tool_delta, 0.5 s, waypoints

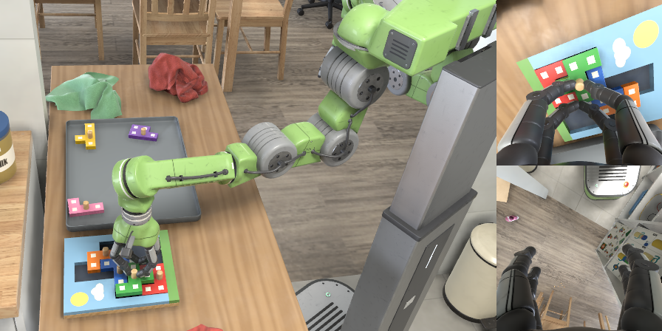R 418 934 1691, 0 100 0, -73 0 -68, 126, tips 18 -74 147, 18 74 147, -18 74 147, -18 -74 147. L -129 995 838, 0 100 -2, -99 0 13, 8, tips 18 12 146, 18 -12 146, -18 -5 145, -18 5 145. Base. Camera 1051, 7 63 77, 99 -12 0

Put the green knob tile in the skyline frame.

R500499500500500500500 L500500511500500500492t500483492i500526487m500523487r500477487 B500500500
